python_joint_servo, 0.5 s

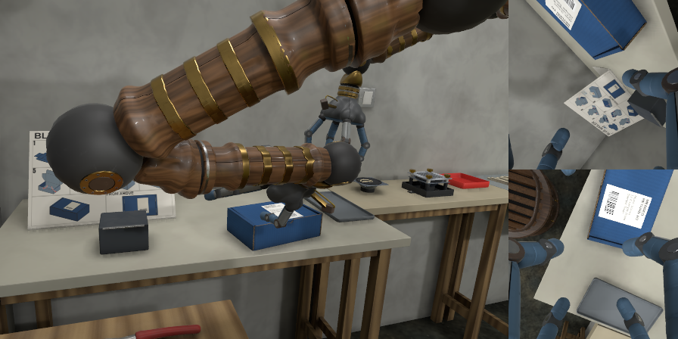R joints 39 109 -113 113 104 -53 94, 618 -104 237, 0 18 -98, 88 -47 -9, 110, tips 0 -65 179, 64 0 179, 0 64 179, -64 0 179. L joints 64 65 -136 143 -25 -91 94, 555 180 189, 90 2 -43, -43 -2 -90, 109, tips 0 64 179, 146 0 157, 0 -64 179, -146 0 158. Torso joints 451. Base. Camera -192 643 457, 84 -49 -24, -50 -87 5
right.servo_j([0.676, 1.895, -1.979, 1.975, 1.818, -0.918, 1.645])
right.gripper.move(0.110)
right.move_thumb(0.000, -0.065, 0.179)
right.move_index(0.064, 0.000, 0.179)
right.move_middle(0.000, 0.064, 0.179)
right.move_ring(-0.064, 0.000, 0.179)
left.servo_j([1.123, 1.139, -2.366, 2.503, -0.436, -1.588, 1.639])
left.gripper.move(0.109)
left.move_thumb(0.000, 0.064, 0.179)
left.move_index(0.146, 0.000, 0.157)
left.move_middle(0.000, -0.064, 0.179)
left.move_ring(-0.146, 0.000, 0.158)
torso.move(0.451)
base.move(0.000, 0.000, 0.000)

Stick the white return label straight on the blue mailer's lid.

finish()
